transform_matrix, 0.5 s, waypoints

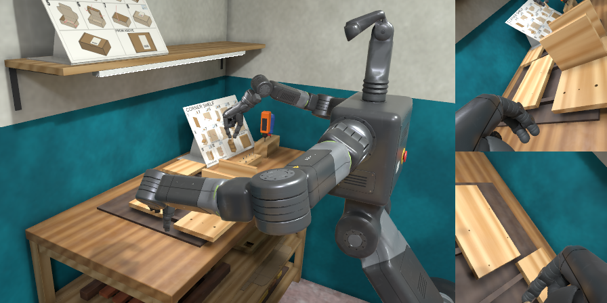R 531 -173 234, 0 -1 -100, 90 45 0, 0, tips 15 38 124, 16 55 126, 7 45 63, -10 43 56, -22 42 51. L 405 394 163, 15 -21 -97, -55 79 -26, 39, tips 15 -20 124, 24 -74 125, 6 -74 125, -10 -40 65, -21 -39 59. Base. Camera -175 1117 689, 46 -82 -34, -87 -50 3
right matrix: -0.445 0.896 -0.002 0.531 0.895 0.445 -0.006 -0.173 -0.005 -0.004 -1.000 0.234; gripper: 0.000; thumb: 0.015 0.038 0.124; index: 0.016 0.055 0.126; middle: 0.007 0.045 0.063; ring: -0.010 0.043 0.056; little: -0.022 0.042 0.051
left matrix: -0.821 -0.551 0.150 0.405 -0.571 0.793 -0.210 0.394 -0.003 -0.258 -0.966 0.163; gripper: 0.039; thumb: 0.015 -0.020 0.124; index: 0.024 -0.074 0.125; middle: 0.006 -0.074 0.125; ring: -0.010 -0.040 0.065; little: -0.021 -0.039 0.059
base: 0.000 0.000 0.000

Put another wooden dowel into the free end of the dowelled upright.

right matrix: -0.665 0.747 -0.002 0.502 0.747 0.665 -0.001 0.023 0.001 -0.002 -1.000 0.237; thumb: 0.016 0.049 0.121; index: 0.018 0.045 0.122; middle: 0.006 0.045 0.062; ring: -0.010 0.043 0.055
left matrix: -0.821 -0.551 0.150 0.406 -0.571 0.793 -0.211 0.394 -0.002 -0.259 -0.966 0.163; gripper: 0.038; ring: -0.010 -0.040 0.066
